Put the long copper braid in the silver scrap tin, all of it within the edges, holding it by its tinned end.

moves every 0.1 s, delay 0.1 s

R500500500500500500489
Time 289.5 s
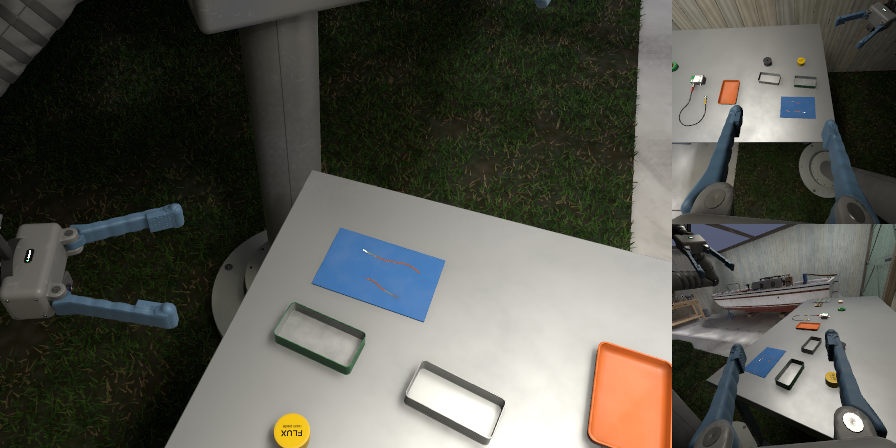C551 R455631346599507512512497401124e358634415 L543594417480574435412516545124e620592486

R503503502500500503500
R508507506501501507478
R514513511501502512500
R520518516502503517480
R525521520502504521500
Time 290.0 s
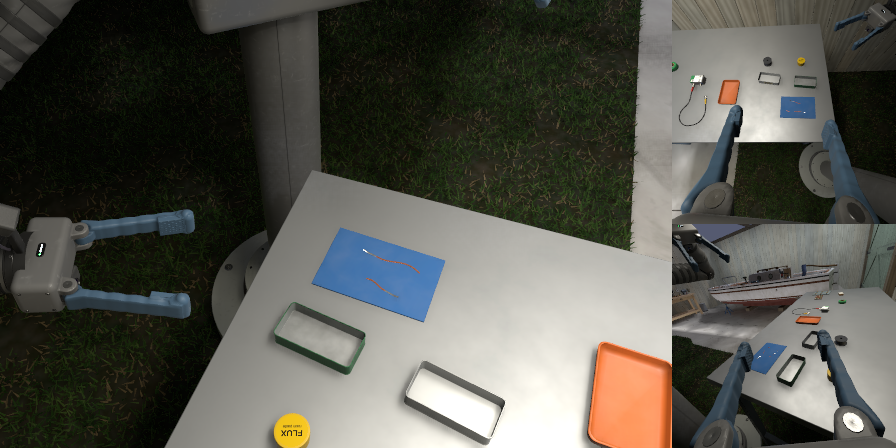C551 R459635349598517510510500401091e356632416 L543594417480574436412516545124e620592486

R527522522502505523488
R529522523502506524500
R529522523502506524488
R530522524502507524500
R530521525502507523488
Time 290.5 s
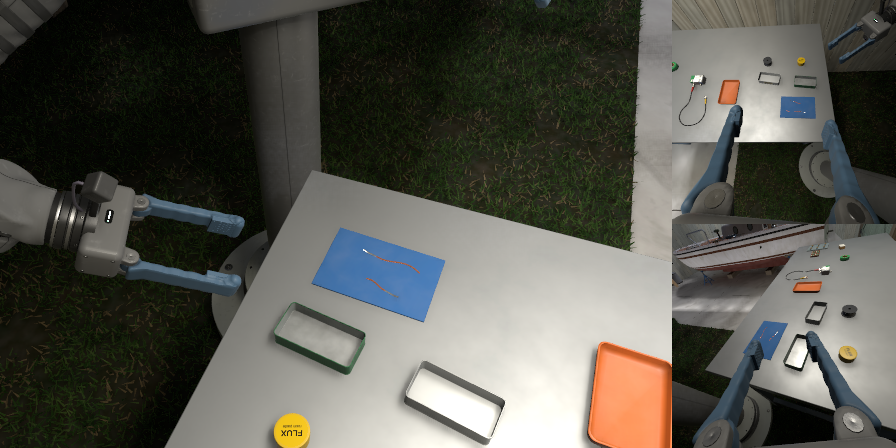C551 R471644358588548505502506400068e354624412 L543594417480574436412516545124e620592486

R530521525502508523500
R531520525502509523489
R532520526502510523500
R533520526501511522488
R534520526501511522500
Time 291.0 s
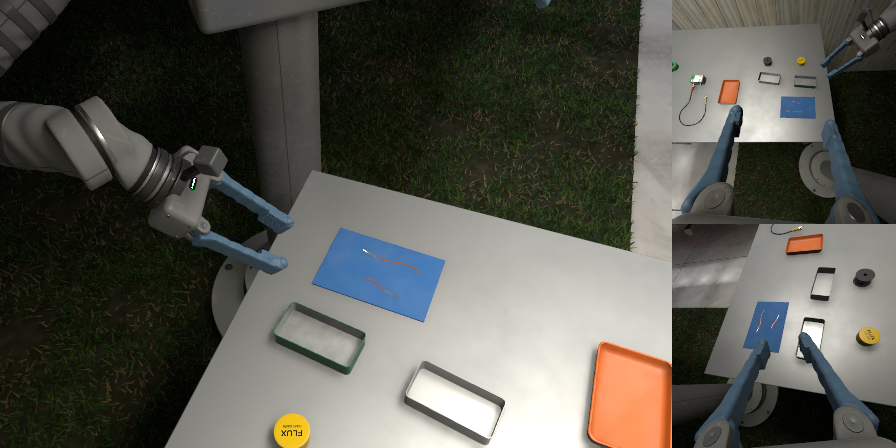C551 R484653368568573498488508401036e364623402 L543594417480574436412516545124e620592486

R534521527501512522488
R535522527501513521500
R536523529500514521500
R537525529500514520500
R538528531501515520500e581493471
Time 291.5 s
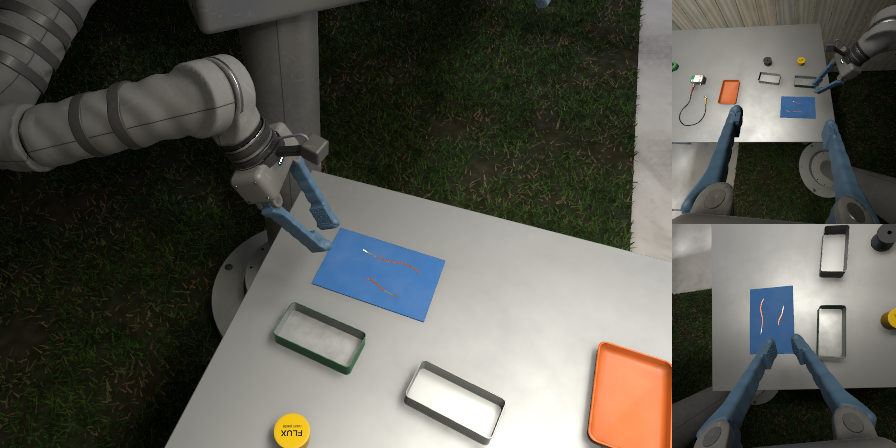C551 R498662380543590490469504405024e389624388 L543594417480574436412516545124e620592486

R536531529501515518500e576487476
R532533527502514514500e567483482
R525532520502512510500e550485488
R517528514502509506500e533489493
R511521509502506503500e518494497
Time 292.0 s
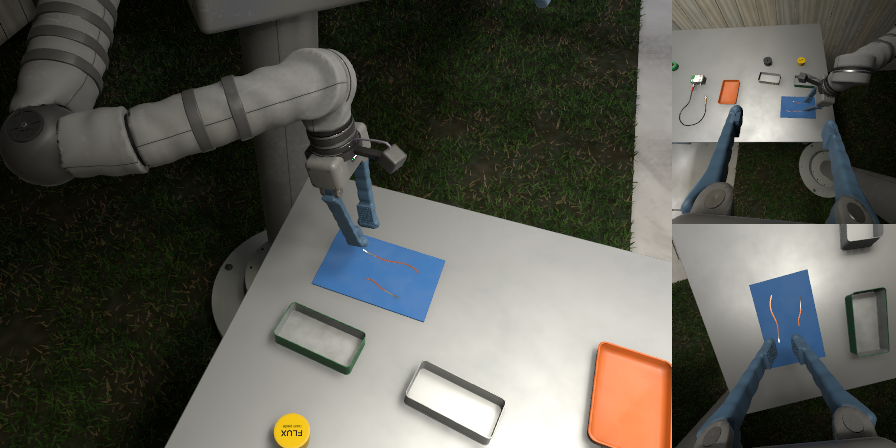C551 R510675389523596486452499412024e414619381 L543594417480574436412516545124e620592486

Re508497499
hold
hold
hold
R500501500500500500484
R500507500
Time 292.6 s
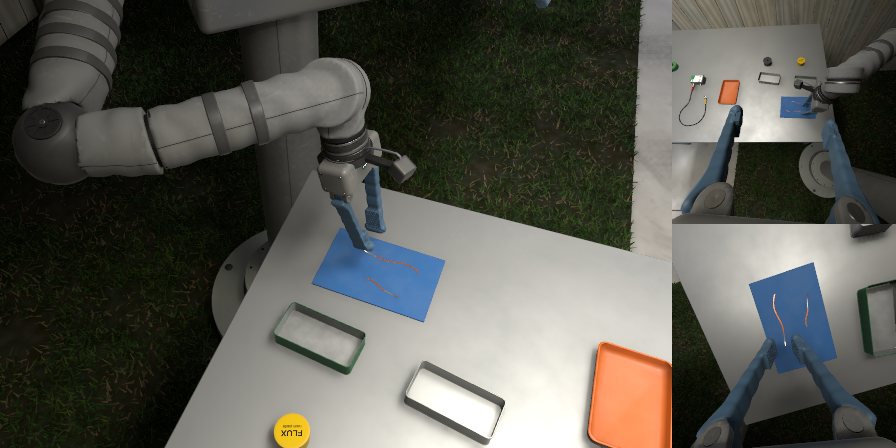C551 R512678390522597487450500413024e416619380 L543594417480574435412516545124e620592486

R500514500500501499500e498503501
R500518501e498501500
R500519500500502499500e498502501
R500517500e499504501
R500514500
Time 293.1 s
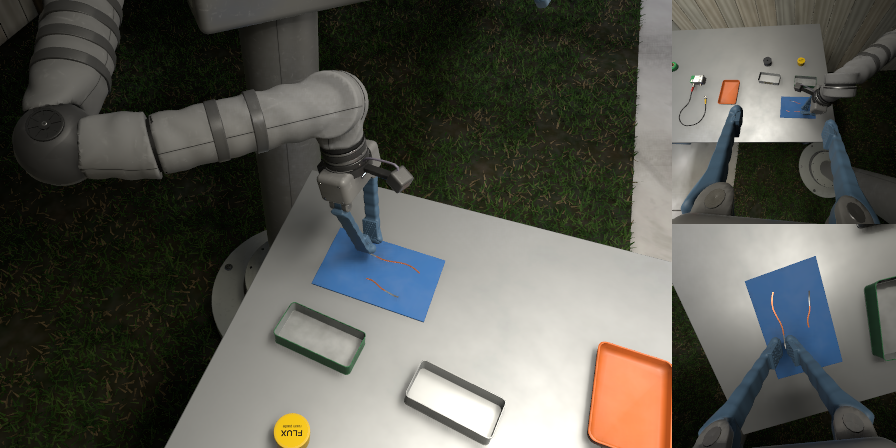C551 R512684390522596486448500414006e416620381 L543594417480574435412516545124e620592486

R500510500
R500507500
R500505500
hold
hold
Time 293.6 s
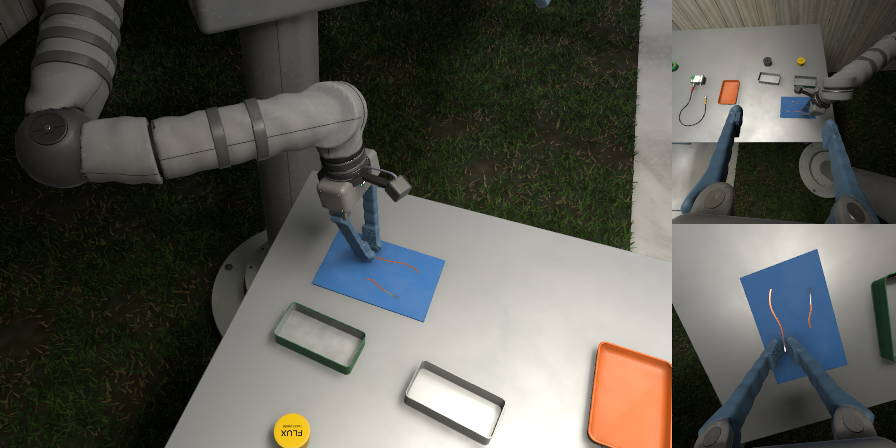C551 R512687390523596486448500415006e415621381 L543594417480574435412516545124e620592486

R500502500500500500495
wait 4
R500501500
R500500500
R500497500
R500492500
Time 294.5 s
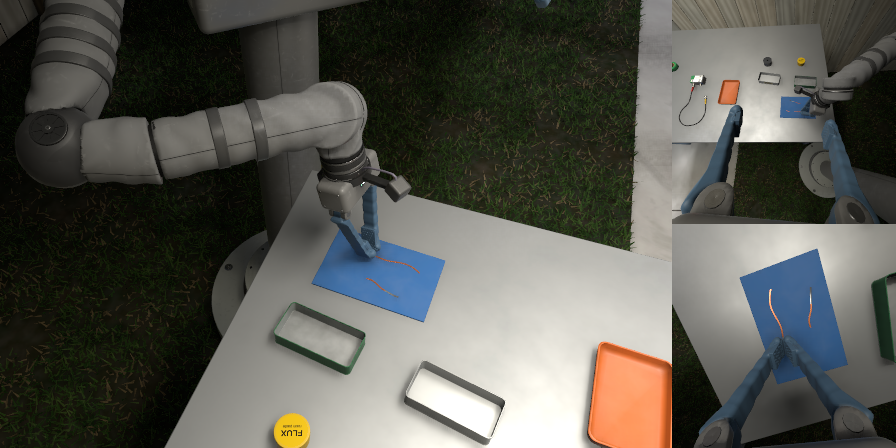C551 R512687390523596486448500415000e415621381 L543594417480574435412516545124e620592486

R500483500
R500474500
R500469500
R500468500
R500477500
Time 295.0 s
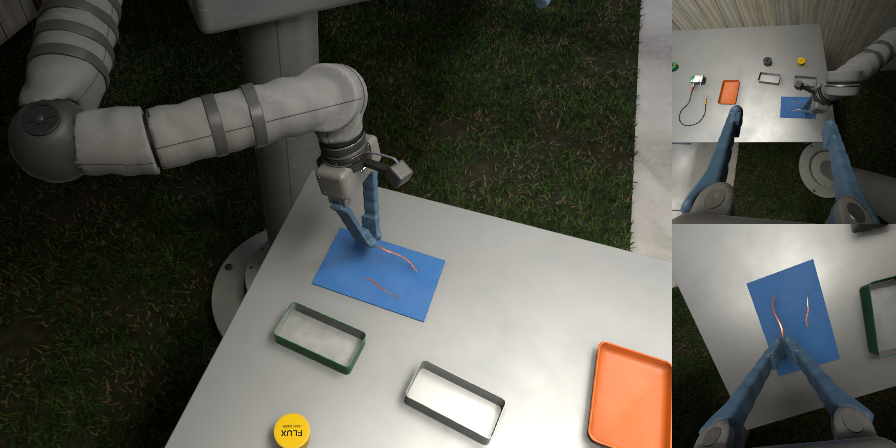C551 R512678390523596486448500415000e416617380 L543594417480574435412516545124e620592486

R500487500
hold
R500498500
hold
hold
R503498488499500500500
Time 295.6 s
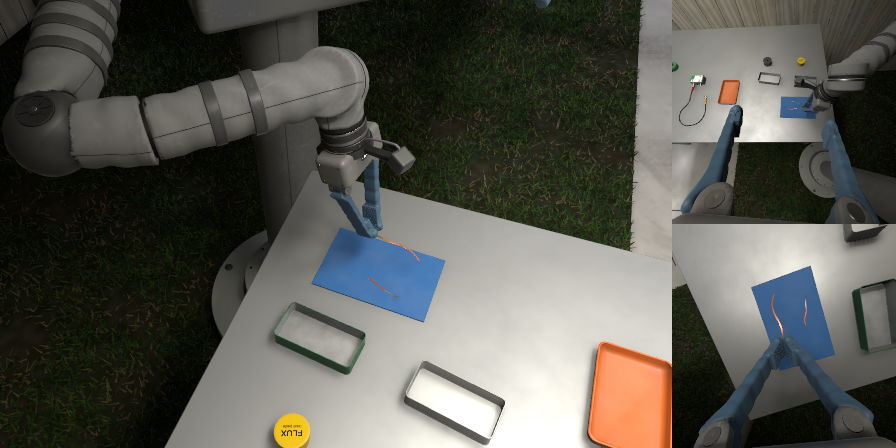C551 R512674391523596486448500415000e416613379 L543594417480574435412516545124e620592486

R507496476497500500500
R512494459496500500500
R516493448495500500500
R518494440
R519495437496500499500
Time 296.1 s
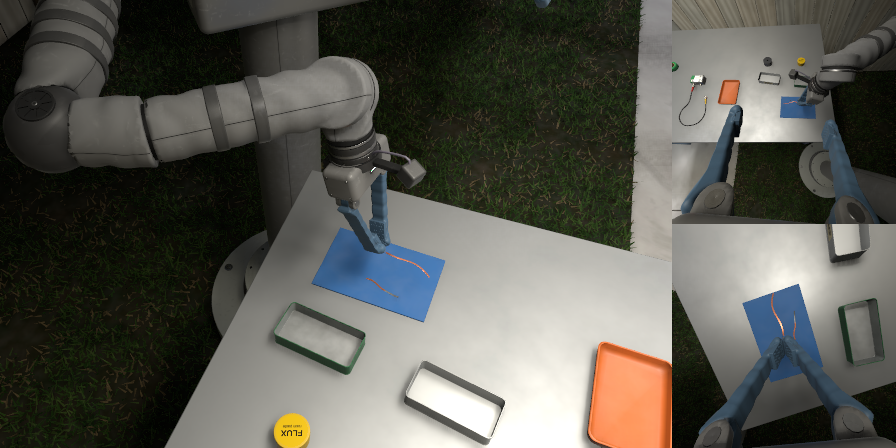C551 R515672378522596483448497415000e419610378 L543594417480574435412516545124e620592486

R519497435
R519499435498499499500
R519501435500499500500
R519502436
R517504442501499500500
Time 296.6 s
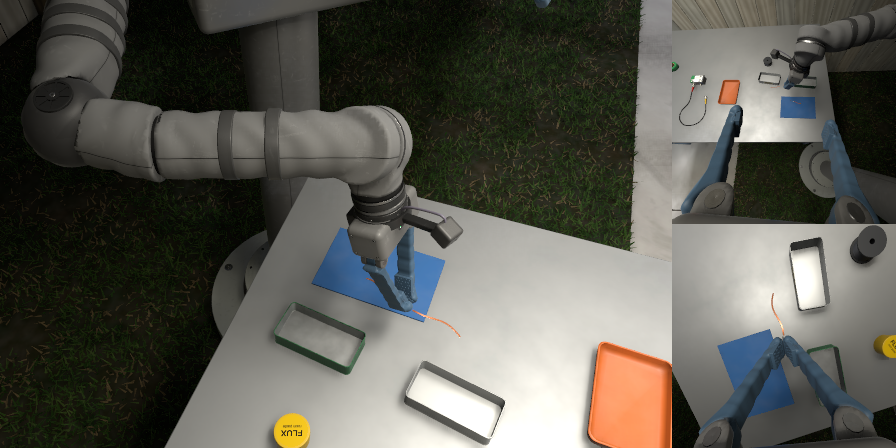C551 R523672352522596482449496414000e427608378 L543594417480574435412516545124e620592486

R515506450501499500500
R512507460501499500500
R509507470501499499500
R506505482
hold
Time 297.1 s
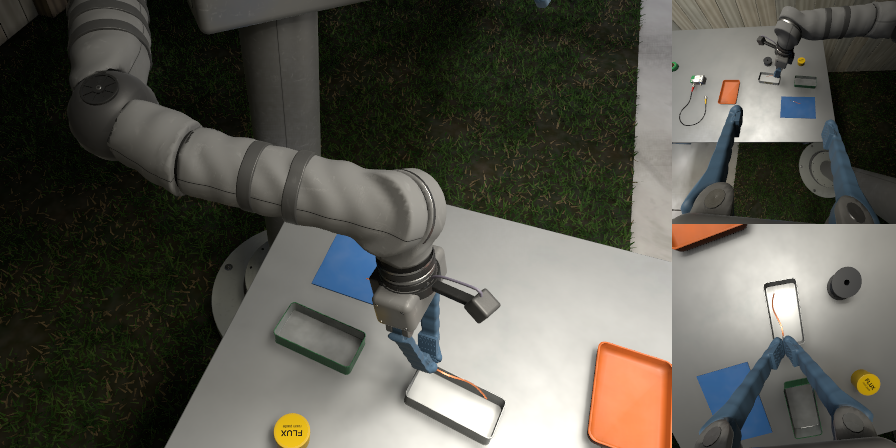C551 R528674334522596485450498413000e438607379 L543594417480574435412516545124e620592486

R501501497500500500500
hold
hold
hold
hold
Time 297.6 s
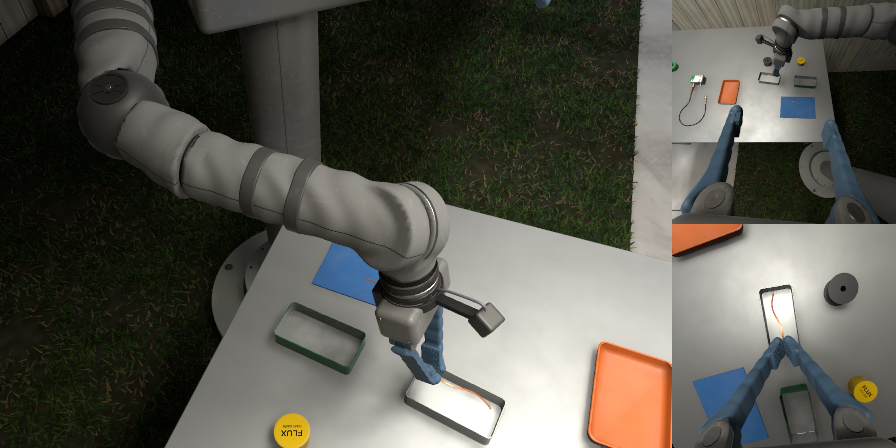C551 R528674332523596485450498413000e439607379 L543594417480574435412516545124e620592486

R501507500
R502514500
R503520499
R503521498
R503520498
R502518499
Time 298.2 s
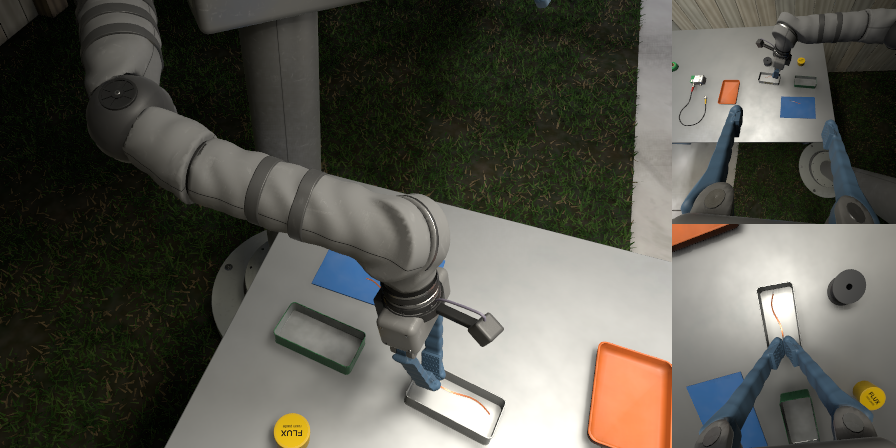C551 R529680332523596485450498413000e441611381 L543594417480574435412516545124e620592486

R501516500
R500512500
hold
R500504500
hold
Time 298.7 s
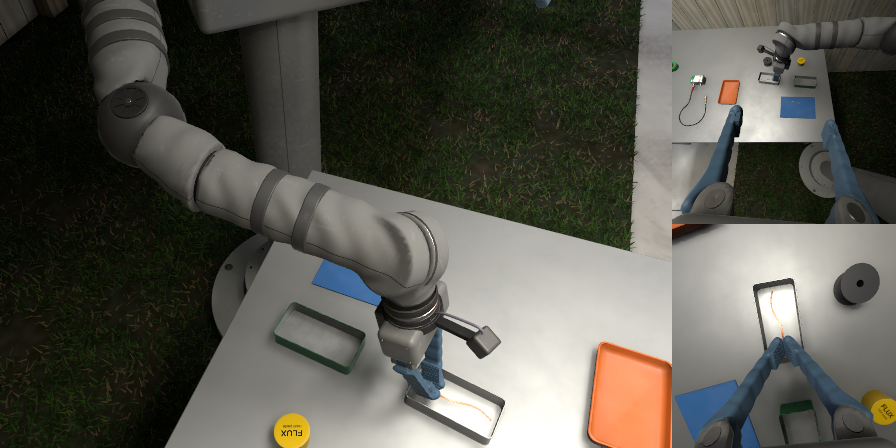C551 R530685332523596485450498413000e442613381 L543594417480574435412516545124e620592486

R500501500
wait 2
R500500500500501500510
hold
R500493500
R500482500e497494497
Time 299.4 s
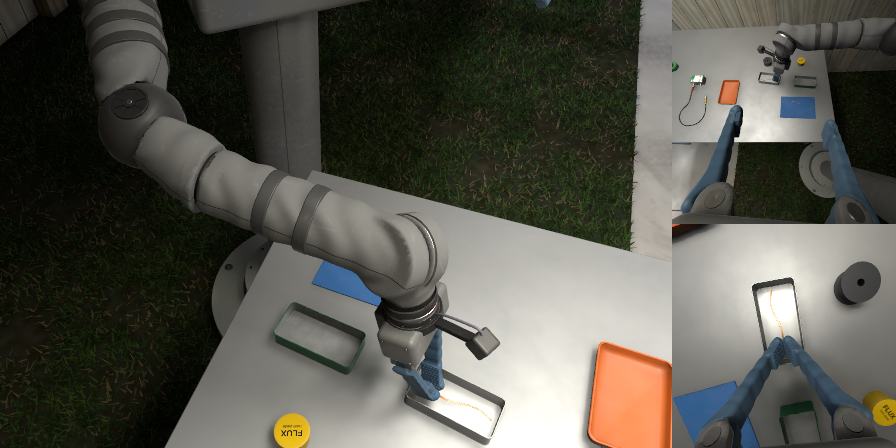C551 R530685332523596484450498414000e442613381 L543594417480574435412516545124e620592486

R498466502500500500505
R496452505
R492443509499500500496
R487441516
R481446522498500500500
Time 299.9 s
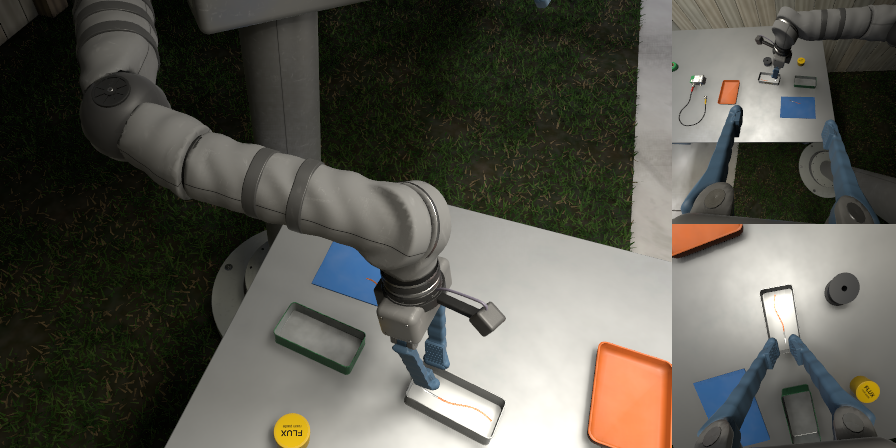C551 R528670334523596483449497414012e436604378 L543594417480574435412515545124e620592486

R476453528497500501500
R474463531497500501540
R475473530497500501540
R480484524498500500540
R487492515499500500540
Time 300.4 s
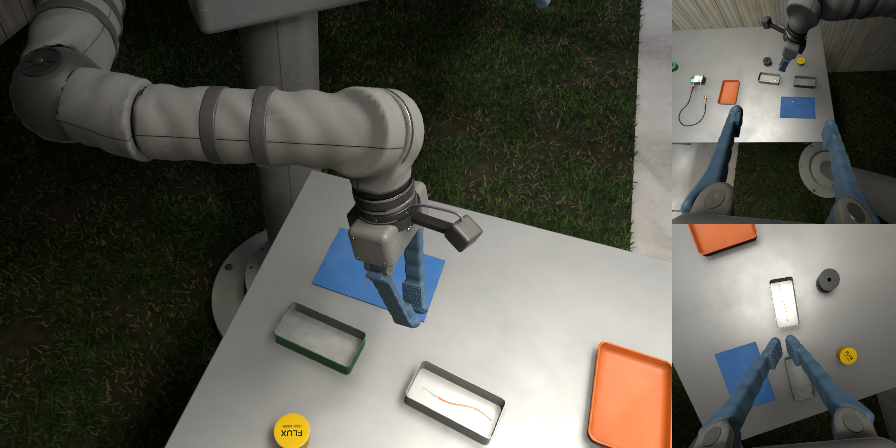C551 R519653345523595479449493414025e422597376 L543594417480574435412515545124e620592486

R494497507500500501522
hold
hold
hold
hold
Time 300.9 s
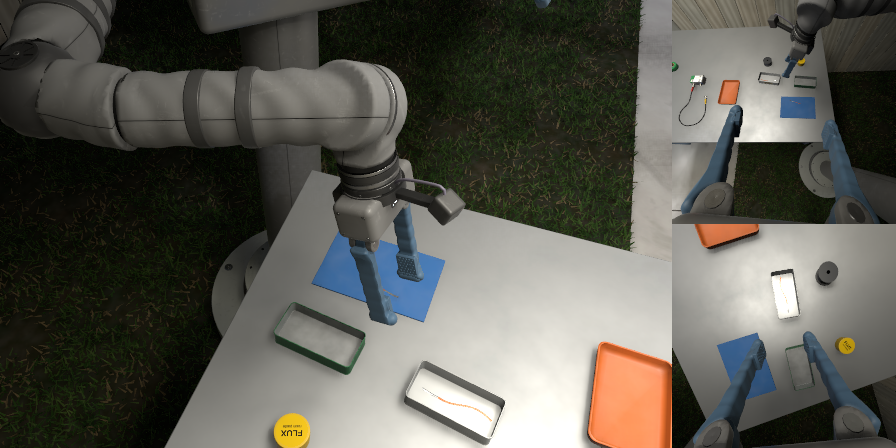C551 R517652347522595478449492414060e421596376 L543594417480574435412516545124e620592486

hold
hold
hold
hold
hold
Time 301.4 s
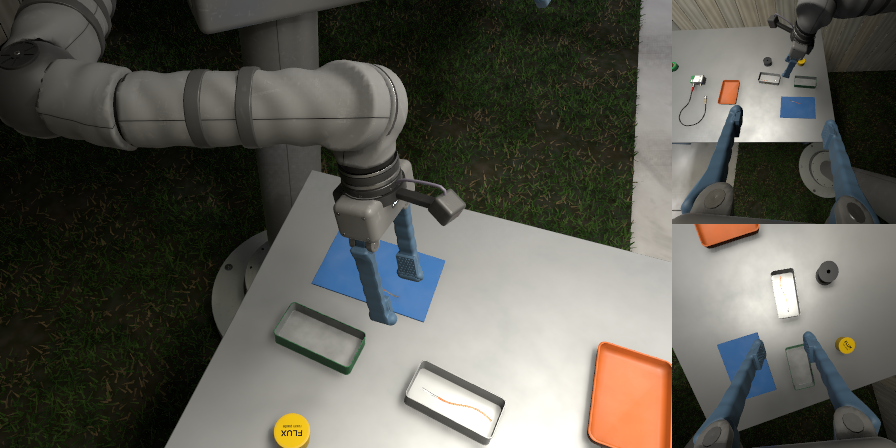C551 R517652347522595478449492414060e421596376 L543594417480574435412516545124e620592486

hold
